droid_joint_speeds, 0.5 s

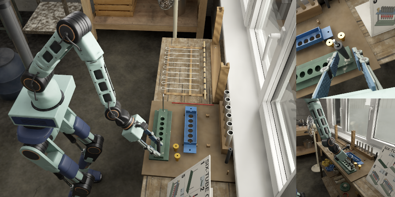R joints 6 35 -15 130 -32 -26 -153, 544 -136 891, 61 -7 -79, -13 -99 -1, 42. Torso joints 385. Base. Camera 637 -850 2017, -11 66 -74, 99 12 -4

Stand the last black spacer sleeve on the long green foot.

[0.11, -0.31, 0.12, 0.02, -0.24, 0.27, 0.18, 0.69, 0.000, 0.000, 0.000, 0.000]
